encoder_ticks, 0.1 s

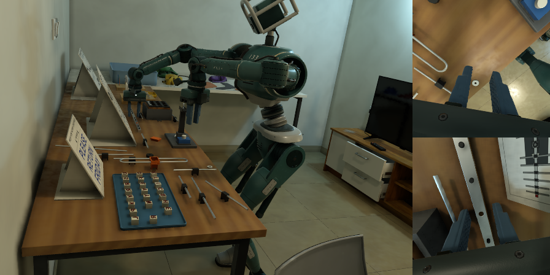R joints 91 42 -117 66 101 -68 -68, 556 -345 24, 0 -1 -100, 100 -1 0, 33. L joints 101 55 -101 116 95 -85 0, 410 222 156, 1 -1 -100, -87 -50 0, 27. Torso joints 352. Base. Camera 797 1496 509, -32 -90 -30, -95 30 11
3088,2531,722,2803,3201,1279,1275,33,3203,2676,903,3363,3133,1077,2044,27,352,0,0,2048

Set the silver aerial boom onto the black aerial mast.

3085,2530,723,2800,3200,1281,1275,33,3203,2677,903,3362,3134,1077,2043,27,352,0,0,2048
